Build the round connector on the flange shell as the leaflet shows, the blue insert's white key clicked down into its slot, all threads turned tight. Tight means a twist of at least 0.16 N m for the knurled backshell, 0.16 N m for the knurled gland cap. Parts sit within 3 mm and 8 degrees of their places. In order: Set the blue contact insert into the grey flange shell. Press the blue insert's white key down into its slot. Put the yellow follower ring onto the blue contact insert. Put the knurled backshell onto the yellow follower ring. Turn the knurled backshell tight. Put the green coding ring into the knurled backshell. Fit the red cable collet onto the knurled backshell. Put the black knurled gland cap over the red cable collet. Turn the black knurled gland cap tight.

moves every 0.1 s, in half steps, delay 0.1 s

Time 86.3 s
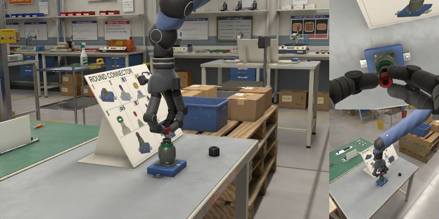C510 R499565542500600500558500582011t500481658i515514660m485516660e583430596

R501500497
R502504495502500499500
R503506497506500498500
R503508497506500498500
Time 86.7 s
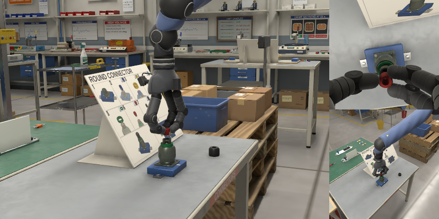C510 R499567542501600501558499582011t500481658i515514660m485516660e582430595

R501508497504500498500
R501510497
R501508497502500499500
R501506497
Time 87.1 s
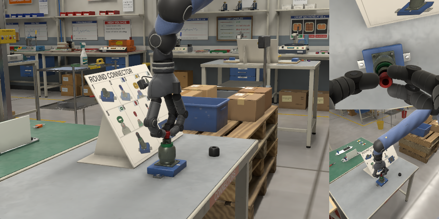C510 R500569542502600503558497582011t500481658i515514660m485516660e580431594

R501506497
R501506497
hold
hold
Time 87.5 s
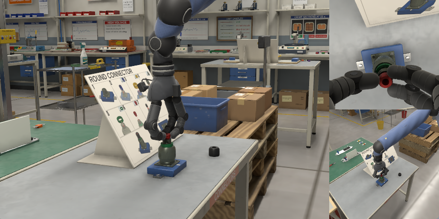C510 R500570542502600503558497582011t500481658i515514660m485516660e579432594

hold
R501496497t500501500i500499500m500499500
Rt500500501i500499500m500499500
R500494496t500498500i500502500m500502500
Rt500497500i500503500m500503500
R501494497t500496499i500504499m500505499
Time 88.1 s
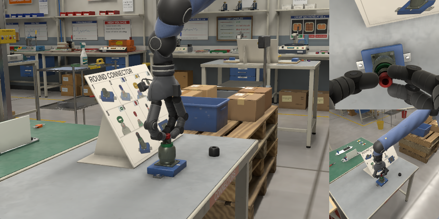C510 R500570542502600503558497582013t500480659i515515660m485517660e579432594

R502490499t500493500i500510500m500508500
R503472501500498500500t500490501i500514500m500511500e509484496
R509456505500494500500e521474498
R533458528500484500500t500495500e545472520
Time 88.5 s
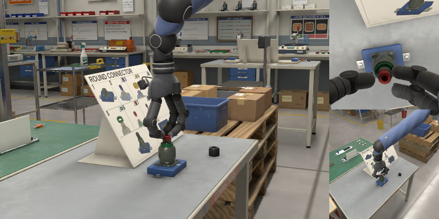C510 R500565543502600503556497583035t500470659i515528660m485528660e582428594

R561476553498474501500e566478544
R575496571498464501500e574484558
R581512575498458501500e573512578
R578526574497454499500e569536588
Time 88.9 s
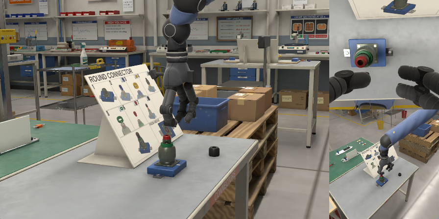C510 R515563557500600502534498594039t500468659i515530660m485530660e598425606

R576538570497454499500e567556594
R570544564497458499500e562560587
R565548558498462501500e556568579
R551548546500470500500e541572568
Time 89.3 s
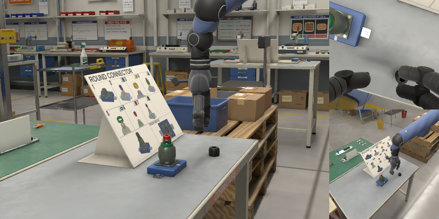C510 R528571570500600500506500600039t500468659i515530660m485530660e612437625

R540548533499480498500e523560547
R523542519501490497500
R511534506502496499500
R504518500
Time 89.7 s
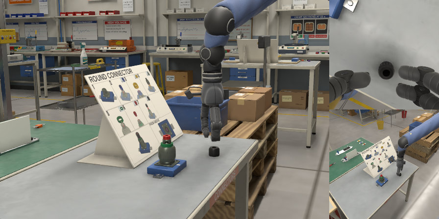C510 R536582577500600499492501600039t500468659i515530660m485530660e615446631

R502504499
hold
hold
R501510497
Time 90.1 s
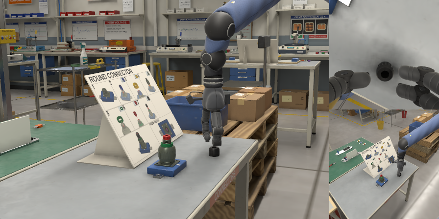C510 R536583577500600500492500600039t500468659i515530660m485530660e615446632

R503524497e496538517
R503528497e497552523
R501526497e498546520
R501520497e496530512
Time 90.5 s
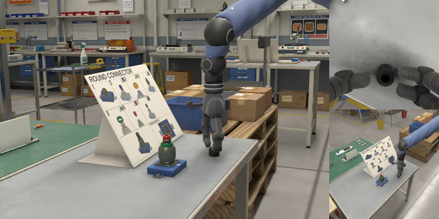C510 R536589577500600500492500600039t500468659i515530660m485530660e614454635

R501514497
hold
R501500497
hold
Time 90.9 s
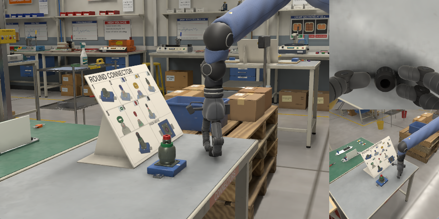C510 R536591577500600500492500600039t500468659i515530660m485530660e613456635

hold
Rt500507500i500495500m500495500
hold
Ri500495500
Ri500495500m500495500
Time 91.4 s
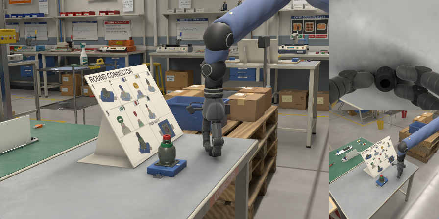C510 R536591577500600500492500600028t500475659i515525660m485525660e613456635

Rt500501500i500495500
Rt500502500i500495500m500495500
Rt500498500i500499500m500500501
Rt500502498i500498499m500498499
Rt500506497i500496498m500496498
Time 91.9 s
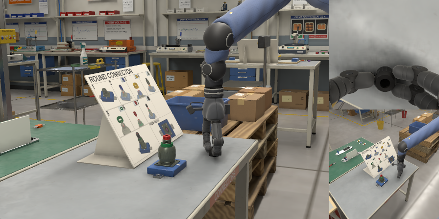C510 R536591577500600500492500600026t500474659i515522660m485523660e613456635

Rt500509496i500494497m500493497
R499488498m500494497
R498470496500498500500t500508497i500492497m500492497
R490452487500494500500
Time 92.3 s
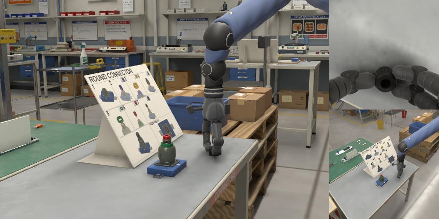C510 R536590577500600500492500600023t500476657i515522660m485522660e614454635

R476438473500488500500
R458432457500480500500
R441432442500474500500e452456451
R431436431500468500500e439456441
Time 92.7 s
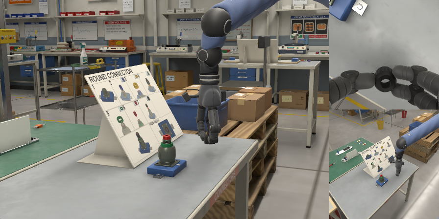C510 R528575569500600500478501598023t500476658i515521660m485522660e608446628

R426440425500466500500e433462437
R426448425500466500500e435468438
R426454426501468502500
R432464430501472502500
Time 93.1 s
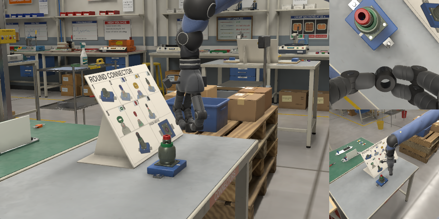C510 R512564554500600500454500589023t500476658i515521660m485522660e594437613

R442474437500480500500
R453488450498488501500
R466502464498494501500
R481506480
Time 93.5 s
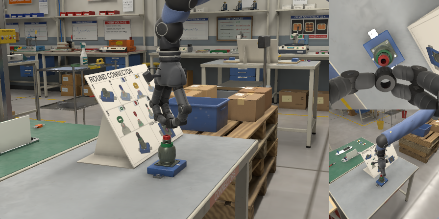C510 R502561544501600500445501584023t500476658i515521660m485522660e584437603

R494502490
hold
R501498497501500502500
hold
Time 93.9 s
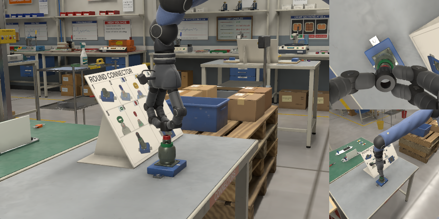C510 R500562542501600500445501584023t500476658i515521660m485522660e583437603

hold
R501500497503500501500
R501504497505500502500
R501508497508500503500t500507498i500492496m500491496
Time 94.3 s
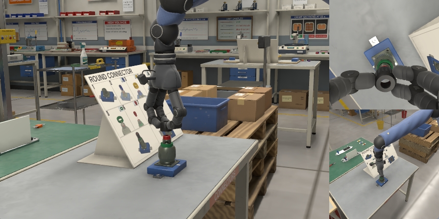C510 R500563542500600501445499584023t500476658i515521660m485522660e582437602

R501508497
R501508497505500502500
R502510499
R501510497503500501500
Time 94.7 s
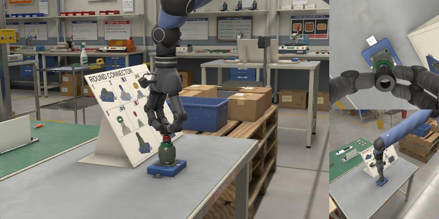C510 R500565542498600505445495583023t500476658i515521660m485522660e581437601

R501508497
R501506497
R501506497
R501506497
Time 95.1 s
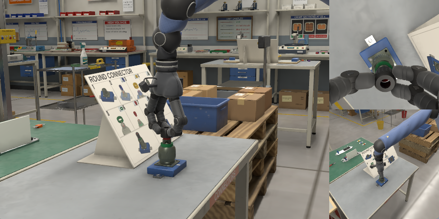C510 R500568542498600506445494583023t500476658i515521660m485522660e580438601

R501506497
R501508497
R501508497
R501506497e495504498
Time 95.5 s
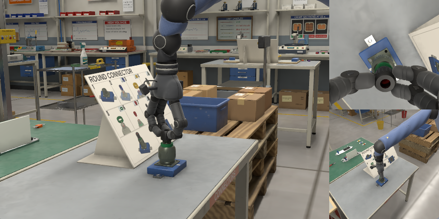C510 R500570542498600506445494583023t500476658i515521660m485522660e579439601

R501504497
R499502498
hold
hold
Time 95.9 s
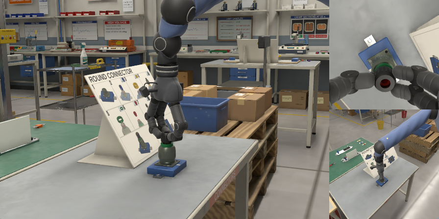C510 R500570542498600506445494583023t500476658i515521660m485521660e579439601

R500500496500542500500
R498500496500586500500
R498500496502602499500
R498500496502604499500e485532506
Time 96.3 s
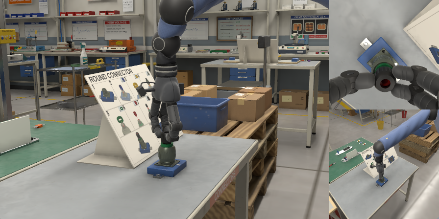C510 R500570542500600506482494598023t500476658i515521660m485521660e577444602

R498500496502604499500
R498500496500604500500
R498500496499604498500
R498500496501604497500e493536516
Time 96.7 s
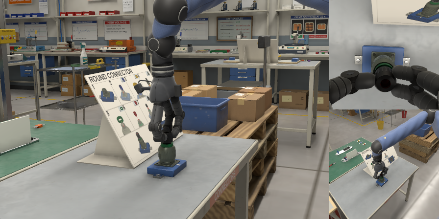C510 R500570542504600504555494583023t500476658i515521660m485522660e576451605

R498500496501604497500
R498500496502602499500
R499500498502600499500
R499500498502600499500e503534523
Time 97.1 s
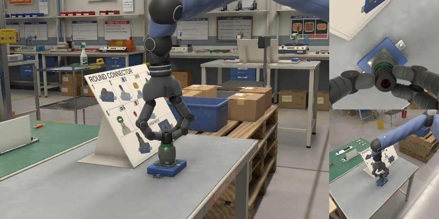C510 R500570542506600500597494522023t500477658i515522660m485522660e576458609

R499500498500600500500
R498500496500600500500
R499500498501598497500t500506499i500491496m500491495e507536521
R499500498501596497500
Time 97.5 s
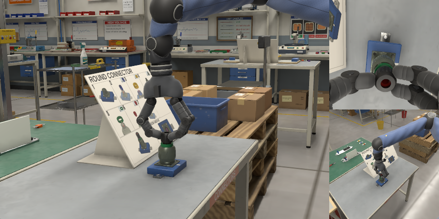C510 R500570543504600496582494444022t500477658i515522660m485522660e578465615

R499500498502594499500
R499500498500590500500e509508511
R499500498499588498500e514486507
R499500498499592498500
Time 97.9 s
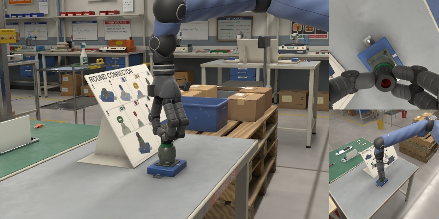C510 R500570543501600494529494404022t500476658i515522660m485522660e580466617

R499500498500594500500e508520514
R499500498500594500500
R499500498500590500500
R499500498499586498500e501502502
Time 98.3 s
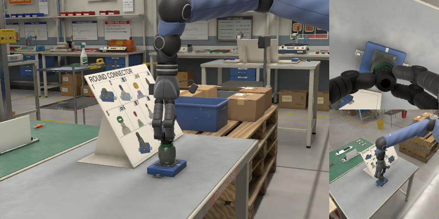C510 R500570543497600495469494405022t500476658i515522660m485521660e581470620

R499500498499588498500e501478493
R499500498502592499500
R499500498500594500500e498508501
R499500498500592500500e500484494
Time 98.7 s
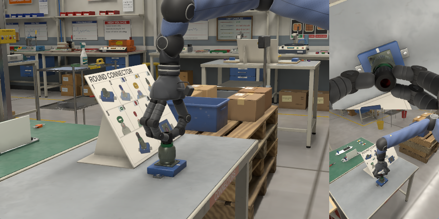C510 R500570542494600498417494444022t500476658i515521660m485521659e581468619

R499500498500590500500e497478488
R499500498500576500500
R500500500500542500500
hold
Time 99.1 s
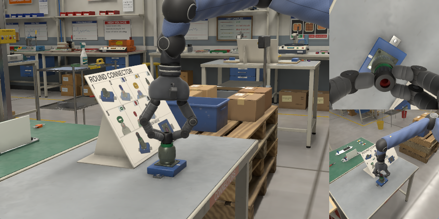C510 R500571542494600501400494500022t500476658i515521660m485521659e580465617

hold
R499498498t500506498i500493496m500493496e501490497
Rt500502500i500497499m500497499e501478493
R500496496t500499500i500501500m500501500e503476492
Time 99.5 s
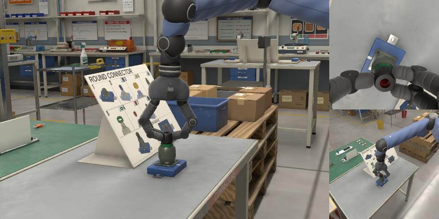C510 R500571542494600501400494501023t500475658i515521660m485521659e580462616

R501496497500494500500t500498500i500502500m500502500e503478492
R499498498500462496500t500497500i500503500m500503500e498482490
R497498497500428489500t500496501i500504500m500504500
R498500496500412489500t500494500i500507500m500507500e487484479
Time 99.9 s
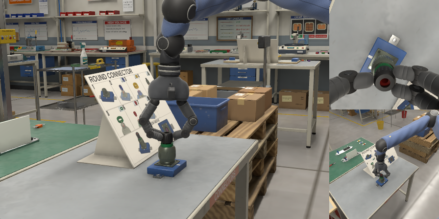C510 R500570542496600501402496482028t500472659i515523660m485523660e579458613

R498500496500404496500t500494500
R501498497500402500500t500498500e502476488
R502496499500402500500
R501496497498402501500e504474488
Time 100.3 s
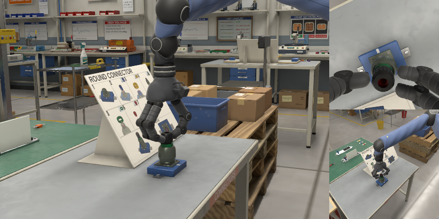C510 R500571542500600500445500416039t500468659i515530660m485529660e579452609

R500498496498402501500t500501500
R501498497501402502500
R499496498501404502500
R501496497498408501500
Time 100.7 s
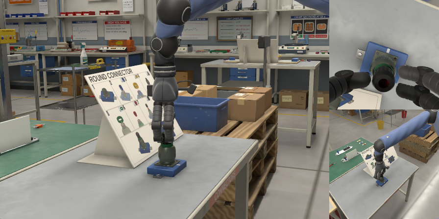C510 R500571542500600500514500401039t500468659i515530660m485530660e580447606

R500498496498410501500
R501498497501410502500
R501498497501406502500
R501498497498404501500
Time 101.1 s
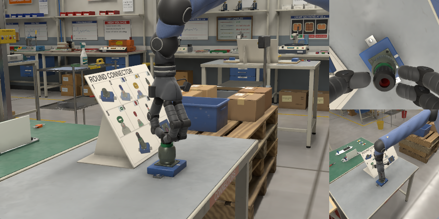C510 R500571542500600500574500433038t500469659i515530660m485530660e580442604

R501498497498402501500e501474482
R501496497501402502500
R500496496501400502500
R501498497498402501500e502474478
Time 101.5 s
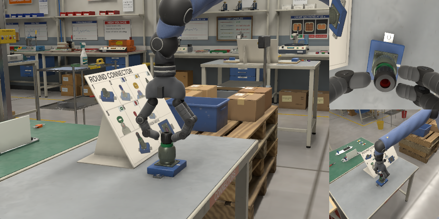C510 R500571542500600500600500491038t500469659i515530660m485530660e581436600

R501498497498402501500
R501496497501402502500
R499496498501402502500
R499496498498400501500e499472472
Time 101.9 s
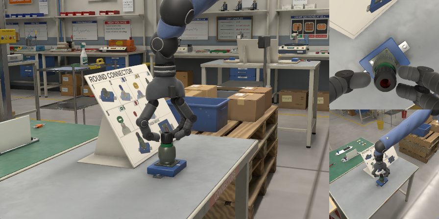C510 R500571542500600500574500567038t500469659i515530660m485530660e581429594

R501498497498398501500
R501498497499398503500
R501498497499398503500e499472466
R501498497500398500500
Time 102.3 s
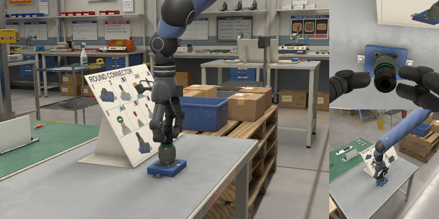C510 R500571542500600499507500600039t500469659i515530660m485530660e582422587

R500496496500398500500
R500496496498404501500
R499496498499440503500
R502498499501480502500
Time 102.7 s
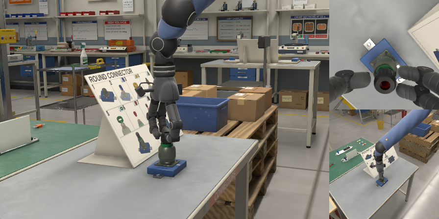C510 R500571542500600500446500584039t500469659i515530660m485530660e582417580

hold
hold
Rt500505500i500495500m500496501
hold
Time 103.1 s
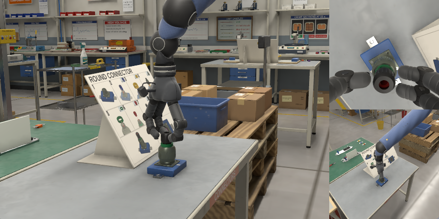C510 R500571542500600500445500583037t500469659i515529660m485529660e582417580

Rt500505500i500495500m500495500
Rt500503500i500495500m500495500
Rt500498500i500495500m500494500
Ri500495500m500495500
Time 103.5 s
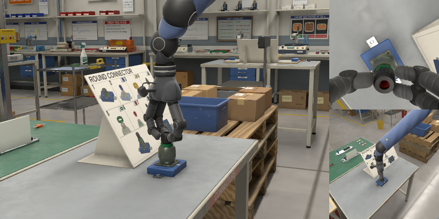C510 R500571542500600500445500584027t500473659i515522660m485523661e582417580

Ri500495500m500499500
Ri500495500
Ri500495500
Rt500504499i500498499m500497499
Rt500508497i500496497m500494497
Rt500510496i500493496m500492496
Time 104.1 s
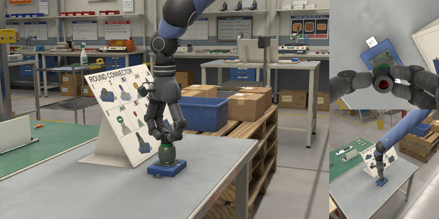C510 R500571542500600500445500584023t500474658i515519661m485521660e582417580

R501498497500506500500t500509496m500492496
R501498497500542500500t500509497i500491496m500491497e497538545
R501498497499580498500i500492496
R502498499499600498500t500508497
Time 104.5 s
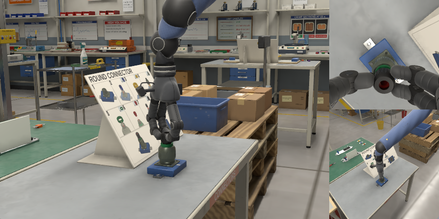C510 R500571542500600500472500596023t500475658i515518661m485521660e582422587

R503498497501604497500t500509496m500490496
R502498495502602499500
R502498495500602500500
R502498495500600500500i500491495e496536532
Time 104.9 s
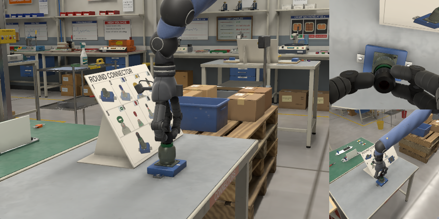C510 R500571543500600500546500589023t500475658i515519661m485522661e581430595

R502498495499600498500
R501498493499598498500
R501498493500598500500e495536526
R501498493502598499500
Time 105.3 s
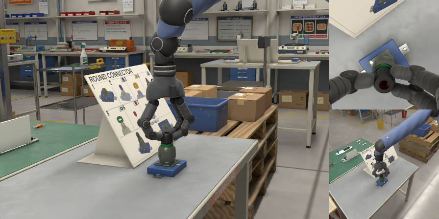C510 R500571543500600500597500525022t500475658i515519661m485521661e581437600

R501498493502598499500
R500498494500598500500e496534521
R500498494500598500500
R499498492502596499500
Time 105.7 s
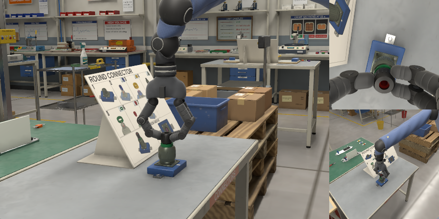C510 R500571543500600500589500455022t500475658i515519661m485521661e581443605

R497498493502590499500e493532514
R497498493500590500500e495514504
R497498493500594500500e497512503
R496498495502596499500e495522509
